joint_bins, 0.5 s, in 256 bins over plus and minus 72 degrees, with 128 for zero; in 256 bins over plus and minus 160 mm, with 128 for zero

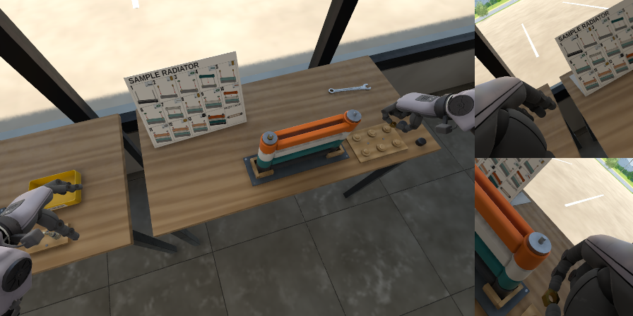R joints -1 72 88 86 -54 -24, 467 -605 269, -1 -1 -100, 95 30 -1, 5, tips 15 31 108, 22 58 109, 5 45 65, -12 42 57, -27 39 53. L joints 6 36 136 38 -93 33, 450 310 336, 0 -20 -98, -100 0 0, 96, tips 15 12 123, 26 -105 124, 5 -106 125, -16 -106 122, -40 -102 103. Torso joints 602. Base. Head -17 64. Camera 219 -18 874, 42 -13 -90, -30 -96 0

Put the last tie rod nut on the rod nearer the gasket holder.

184 90 91 102 80 80 0 128 128 128 128 128 128 128 128 128 128 128 128 128 128 128 128 128 128 128 128 128 255 128 128 128 128 128 128 128 128 128 128 128 128 128 128 128 128 128 128 128 128 128
